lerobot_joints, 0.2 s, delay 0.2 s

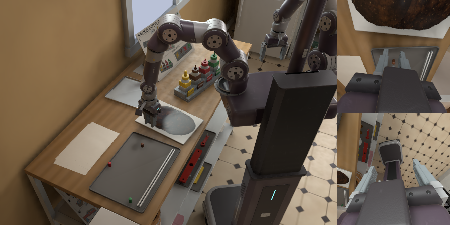R joints -18 7 23 121 0 29 18, 335 -100 262, 0 0 -100, 0 -100 0, 94. L joints 80 35 37 96 0 12 -126, 117 526 95, 0 -1 -100, -71 -70 1, 28. Torso joints 885. Base. Camera -969 575 1165, 73 -9 -68, -12 -99 0
{"right_j1.pos": -17.7, "right_j2.pos": 6.6, "right_j3.pos": 23.4, "right_j4.pos": 121.3, "right_j5.pos": 0.1, "right_j6.pos": 28.7, "right_j7.pos": 17.5, "right_grip.pos": 100, "left_j1.pos": 80.4, "left_j2.pos": 34.6, "left_j3.pos": 36.8, "left_j4.pos": 96.5, "left_j5.pos": -0.3, "left_j6.pos": 12.5, "left_j7.pos": -125.7, "left_grip.pos": 30, "t1.pos": 885.2, "forward.pos": 0.0, "left.pos": 0.0, "turn_left.pos": 0.0}

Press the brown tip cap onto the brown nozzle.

{"right_j1.pos": -17.6, "right_j2.pos": 6.7, "right_j3.pos": 23.4, "right_j4.pos": 121.3, "right_j5.pos": 0.0, "right_j6.pos": 28.7, "right_j7.pos": 17.5, "right_grip.pos": 100, "left_j1.pos": 90.5, "left_j2.pos": 45.0, "left_j3.pos": 34.0, "left_j4.pos": 85.8, "left_j5.pos": -2.1, "left_j6.pos": 15.2, "left_j7.pos": -132.4, "left_grip.pos": 30, "t1.pos": 885.2, "forward.pos": 0.1, "left.pos": 0.1, "turn_left.pos": 0.0}
